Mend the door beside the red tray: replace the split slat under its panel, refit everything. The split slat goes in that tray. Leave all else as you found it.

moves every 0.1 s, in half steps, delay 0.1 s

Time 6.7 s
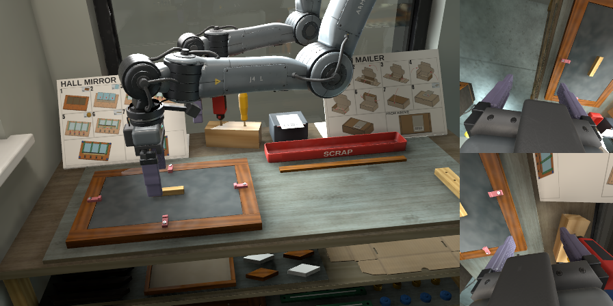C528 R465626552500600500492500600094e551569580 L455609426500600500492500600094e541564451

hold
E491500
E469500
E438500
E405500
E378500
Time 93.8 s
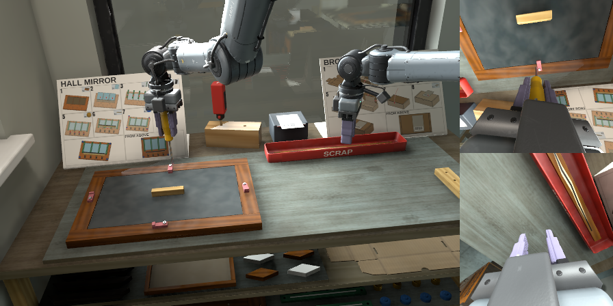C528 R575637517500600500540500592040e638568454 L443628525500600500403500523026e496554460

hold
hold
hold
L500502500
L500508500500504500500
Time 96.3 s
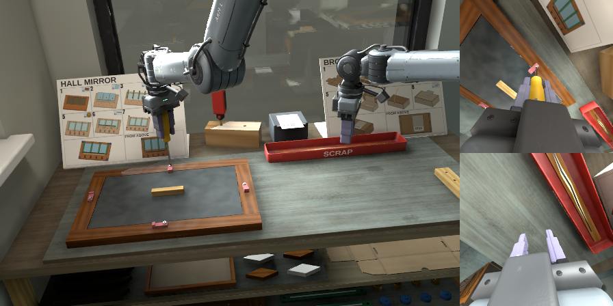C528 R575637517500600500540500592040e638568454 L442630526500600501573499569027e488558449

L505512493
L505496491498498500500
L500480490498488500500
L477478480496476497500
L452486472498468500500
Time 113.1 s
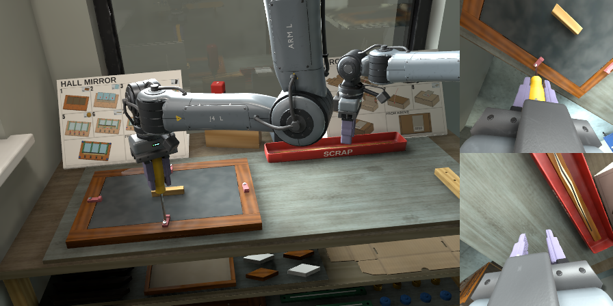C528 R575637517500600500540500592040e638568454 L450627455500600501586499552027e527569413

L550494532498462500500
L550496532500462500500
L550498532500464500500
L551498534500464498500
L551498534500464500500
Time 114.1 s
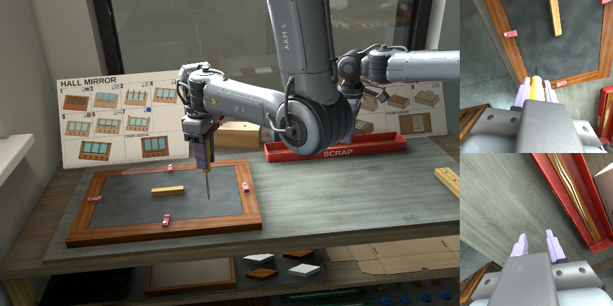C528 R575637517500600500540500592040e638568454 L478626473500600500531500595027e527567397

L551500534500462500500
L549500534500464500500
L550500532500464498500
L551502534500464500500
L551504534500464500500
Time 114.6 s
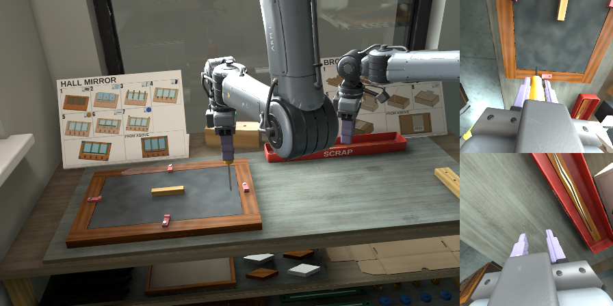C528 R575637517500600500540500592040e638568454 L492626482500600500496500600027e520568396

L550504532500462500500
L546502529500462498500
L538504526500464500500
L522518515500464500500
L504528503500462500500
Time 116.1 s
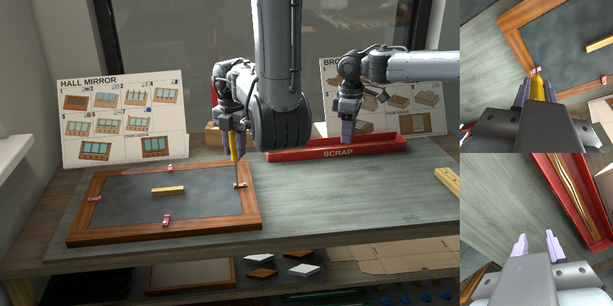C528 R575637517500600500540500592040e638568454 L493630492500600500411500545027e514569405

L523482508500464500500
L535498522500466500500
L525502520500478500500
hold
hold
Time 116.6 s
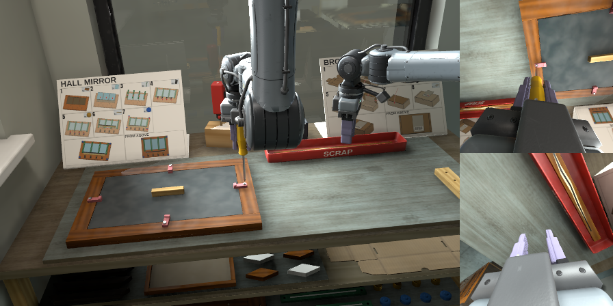C528 R575637517500600500540500592040e638568454 L499628494500600500403500523027e512570406

hold
L502504502
L500508502500502500500
L500512500500516500500
L500514498500530500500
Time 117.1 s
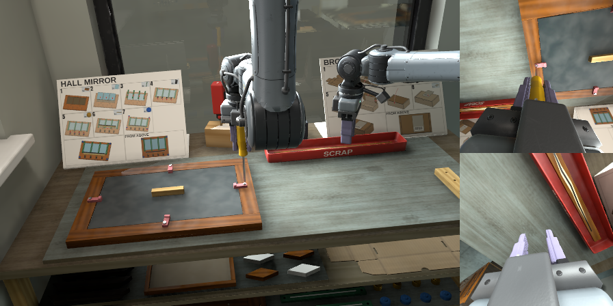C528 R575637517500600500540500592040e638568454 L499629495500600500404500528027e513570406

L501514496500536500500
L501516494500536498500
L503516494502534500500
L503514494500532500500
L503514496500532500500
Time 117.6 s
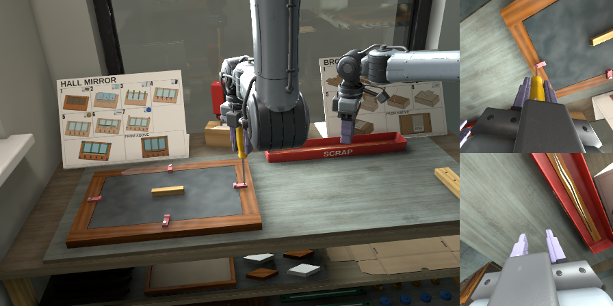C528 R575637517500600500540500592040e638568454 L499630494500600501418500557027e514570405

L503514496500536500500
L501514496500562500500
L503514496500592500500
L503514496500608500500
L503514496500610500500
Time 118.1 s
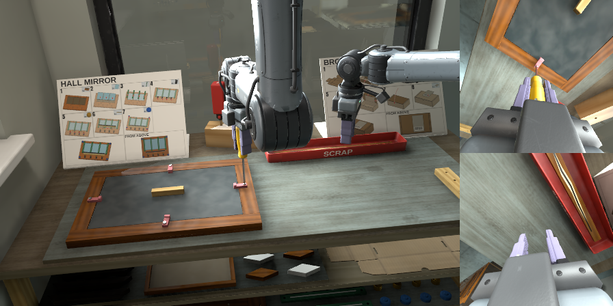C528 R575637517500600500540500592040e638568454 L499630494500600500472500596027e515570405

L501514496500610500500
L503514496502610500500
L503514496502610500500
L503514496500604500500
L501514496500566500500
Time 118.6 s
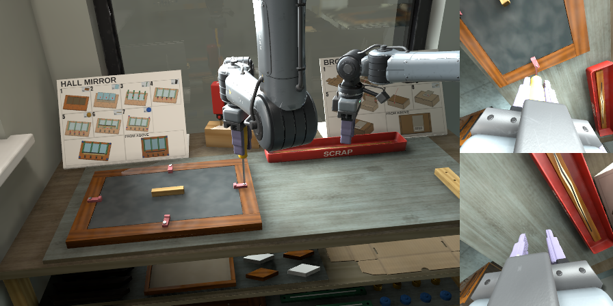C528 R575637517500600500540500592040e638568454 L499630494501600500566500575027e517570407

hold
hold
hold
L503514496500546500500
L503514496502592500500
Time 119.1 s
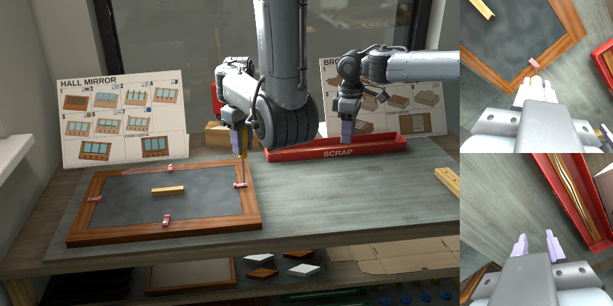C528 R575637517500600500540500592040e638568454 L499630494501600500582500557027e517570408

L503514496502608500500e485500520
L502514498500604500500e482500524
L502514498500566500500e484502510
hold
hold
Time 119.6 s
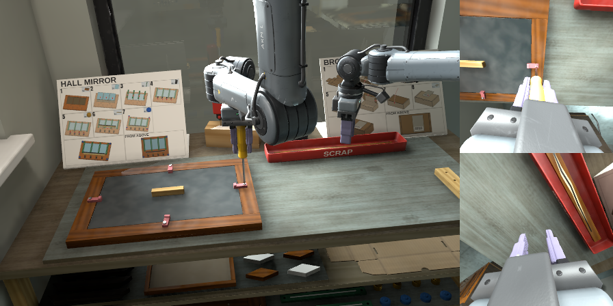C528 R575637517500600500540500592040e638568454 L499630494500600500600500492027e517570413

hold
L503514496500548500500
L503514496502594500500
L503514496502610500500
L503514496500604500500e477500505
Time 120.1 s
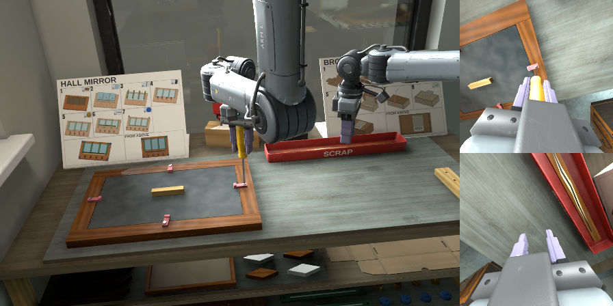C528 R575637517500600500540500592040e638568454 L499630494500600500581500442027e517570416

L503514496500566500500e477502492
L503514496502528500500
hold
L503514496500504500500
hold
hold
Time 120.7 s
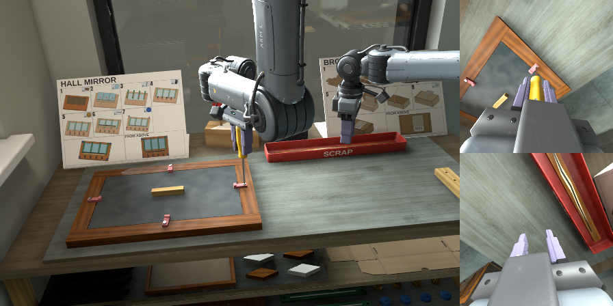C528 R575637517500600500540500592040e638568454 L499630494500600500562500421027e517570416

L503514496500550500500e481502491
L503514496500588500500e481502489
L503514496500566500500e479500489
L503514496500528498500
hold
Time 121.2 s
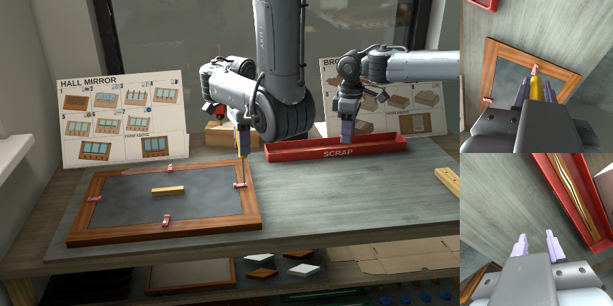C528 R575637517500600500540500592040e638568454 L499630494500600500526500403027e517570416

hold
L503496496502496500500
L503480496500484500500
L492476497498464498500
L486484498500446500500
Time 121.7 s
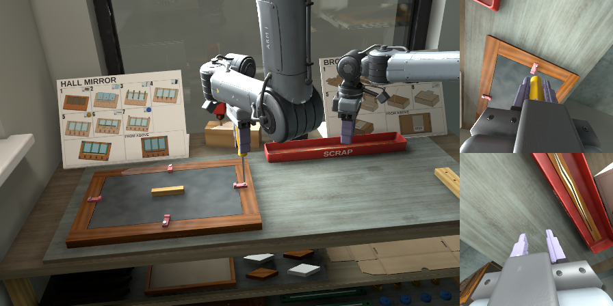C528 R575637517500600500540500592040e638568454 L498627494501600500539500408027e522569417

L479492495500440502500
L479492495500440500500
L481492495500438500500
L481492495500438500500
L480492497500440500500
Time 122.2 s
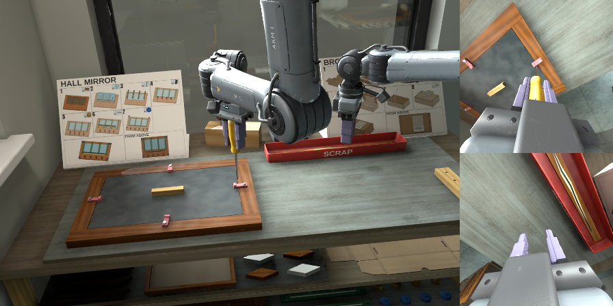C528 R575637517500600500540500592040e638568454 L493625492500600500583500445027e523569414

L480492497500440500500
L481494495500438500500
L481494495500440500500
L480492497500440500500
L482492497500444502500
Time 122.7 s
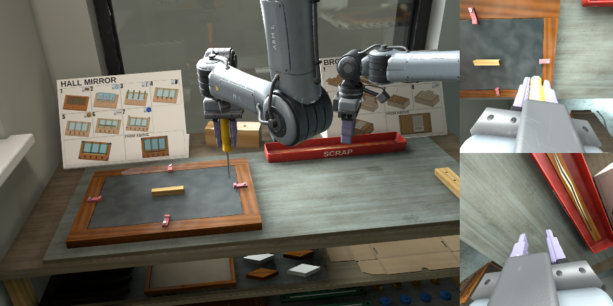C528 R575637517500600500540500592040e638568454 L487623491501600500600499500027e523569412

L488496496500466502500
L496498499500488500500
hold
hold
B501500499
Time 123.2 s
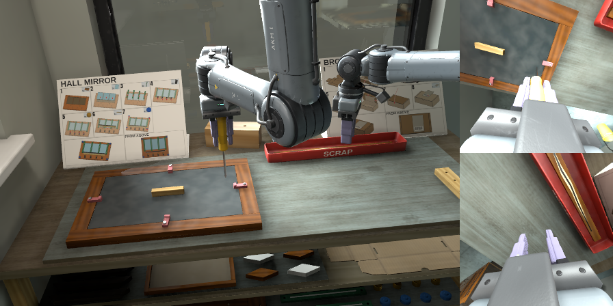C528 R575637517500600500540500592040e638568454 L486622491500600500599500516027e522569411

B506496490
L500500500 B516490473
B527484456
B534480444
B536478440
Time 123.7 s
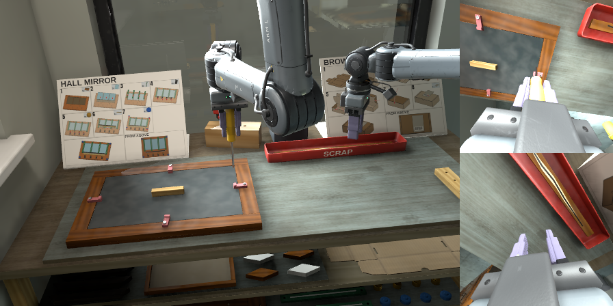C528 R586637528500600500551500586040e641568458 L495622513500600500600500504027e521569429

B534479443
B529482453
B519488469
B508495487
hold
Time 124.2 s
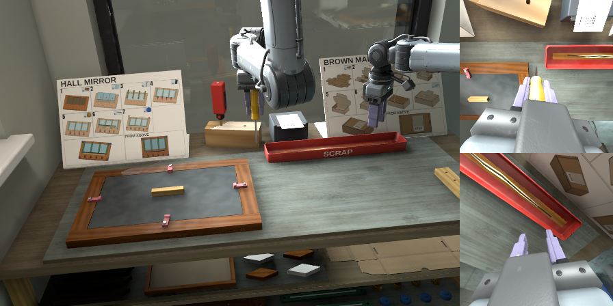C528 R603637541500600500563500578040e646568463 L510622539500600500599500489027e524569452

hold
hold
L502500502
hold
hold
L496492521500472500500
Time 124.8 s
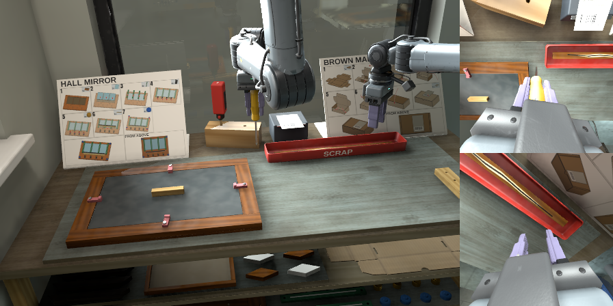C528 R602637540500600500563500578040e646568463 L510622538500600500599500489027e523569451

L493484543500446500500
L490480553500436500500
L490482551500436500500
L488488552500436500500
L488492554500436500500
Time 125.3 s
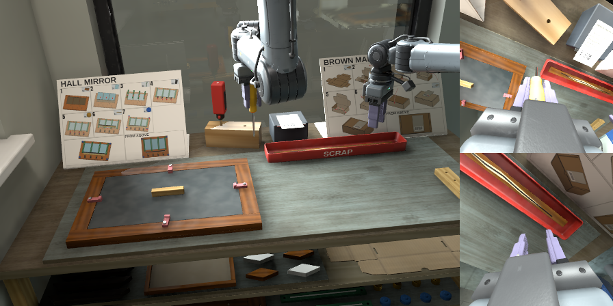C528 R602637540500600500563500578040e646568463 L508618550500600500592500539027e519570463

L490496555500436500500
L490498555500436500500
L490498555500436502500
L490498555502436502500
L490500553502436500500
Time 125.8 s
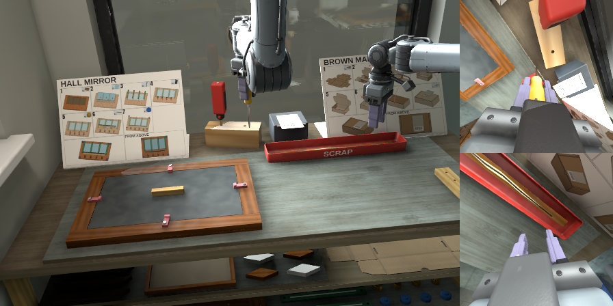C528 R602637540500600500563500578040e646568463 L505617565500600499553501585027e514567477

L490500551500440500500
L490498551500464500500
L491498545502488500500
L495500527
hold
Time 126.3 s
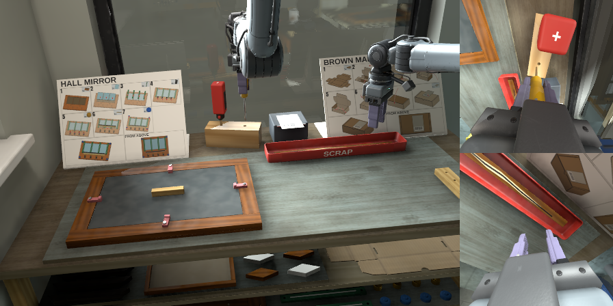C528 R602637540500600500563500578040e646568463 L502617578500600500520500598027e512563488

hold
hold
L502518500
L502536500
L502534498
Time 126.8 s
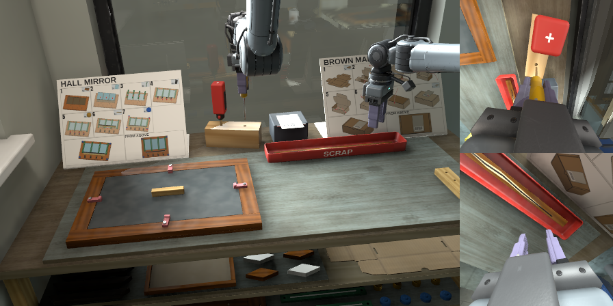C528 R602637540500600500563500578040e646568463 L502620579500600500520500598027e512563489

L500528500
L500538500
L500550500
L500554500
L500550500500500500500
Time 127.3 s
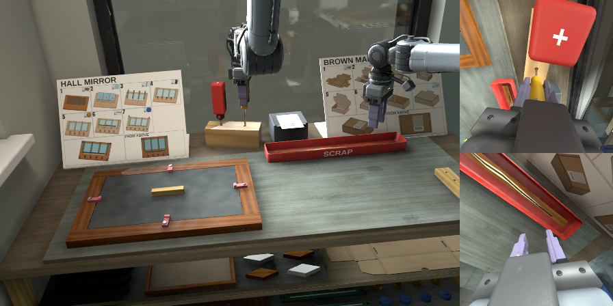C528 R602637540500600500563500578040e646568463 L502632578500600500520500598027e513563490

L500536500
L500522500
L500510500
hold
hold
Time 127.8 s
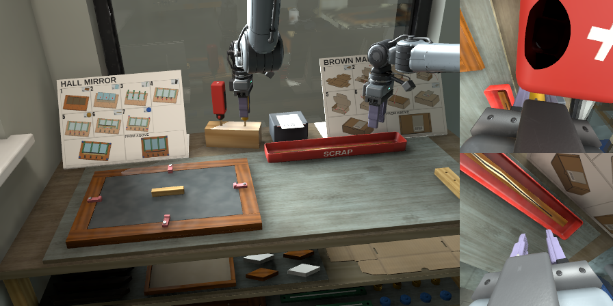C528 R602637540500600500563500578040e646568463 L502639578500600500520500598027e513562491

L500500500500500500525
hold
hold
hold
hold
hold
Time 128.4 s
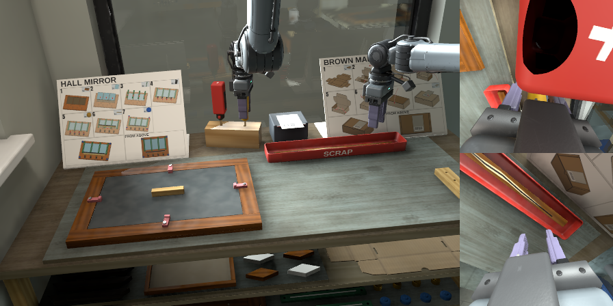C528 R602637540500600500563500578040e646568463 L502639578500600500520500598052e513562491

L502496500
L502472500
L500442500
L498412500
L498398500
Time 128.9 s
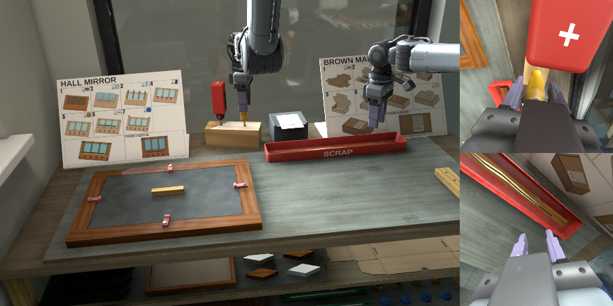C528 R602637540500600500563500578040e646568463 L502627578500600501520500598052e513563489

L500416500
L499444494
L496472464
L490492433
L487504405
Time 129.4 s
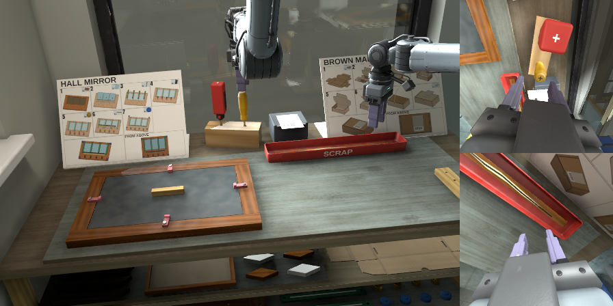C528 R602637540500600500563500578040e646568463 L501614571500600500520500598052e512566481

L486502395e513522404
L485502391e517516399
L486502395
L488500413
L490500435
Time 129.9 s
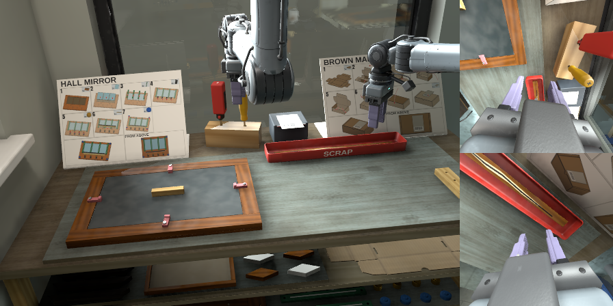C528 R602637540500600500563500578040e646568463 L497614543500600501520499598052e515570455

L496500466
hold
L500500500
hold
hold
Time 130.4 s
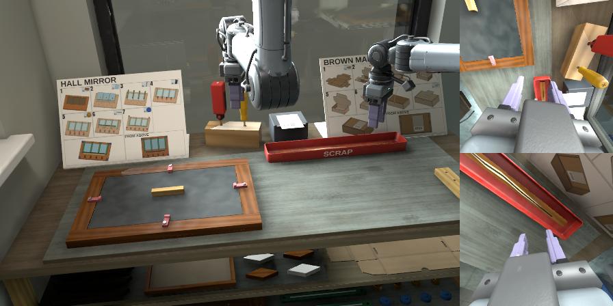C528 R602637540500600500563500578040e646568463 L497614539500600500520500598052e516570451

hold
hold
hold
hold
hold
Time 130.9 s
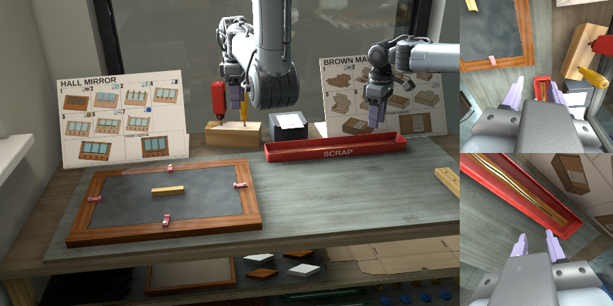C528 R602637540500600500563500578040e646568463 L497614539500600500520500598052e516570451

hold
hold
hold
hold
hold
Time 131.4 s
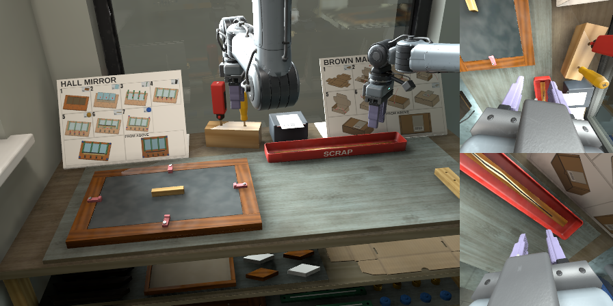C528 R602637540500600500563500578040e646568463 L497614539500600500520500598052e516570451

done
